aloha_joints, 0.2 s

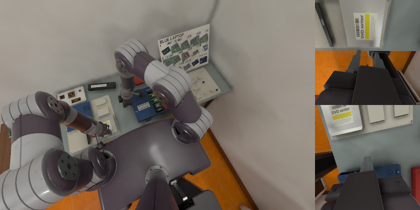R joints -26 44 31 91 73 17 -134, 393 44 84, 0 31 -95, 100 -1 0, 0. L joints 6 -4 88 93 14 4 -31, 259 207 79, 0 -2 -100, -18 -98 2, 40. Torso joints 811. Base. Camera -4 -22 860, 37 -16 -91, -40 -92 0
[0.107, -0.075, 1.541, 1.619, 0.249, 0.063, -0.536, 0.43, -0.454, 0.768, 0.543, 1.596, 1.276, 0.299, -2.345, 0.00, 0.811, 0.000, 0.000, 0.000]

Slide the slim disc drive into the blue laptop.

[0.262, 0.012, 1.505, 1.614, 0.212, 0.019, -0.514, 0.43, -0.549, 0.846, 0.485, 1.505, 1.277, 0.329, -2.236, 0.00, 0.811, 0.000, 0.000, 0.000]
